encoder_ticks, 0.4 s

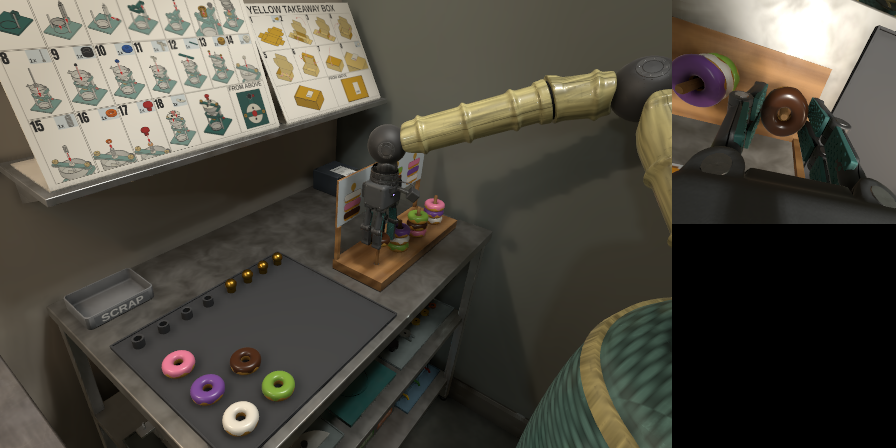R joints 128 30 49 100 -59 -69 29, 754 -125 113, -1 0 -100, -38 93 0, 49. Torso joints 455. Base. Camera 30 417 647, 75 -44 -49, -48 -87 4
3507,2395,2609,3183,1378,1262,2381,49,455,0,0,2048

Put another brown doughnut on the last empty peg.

3470,2390,2590,3196,1344,1310,2398,47,456,0,0,2048
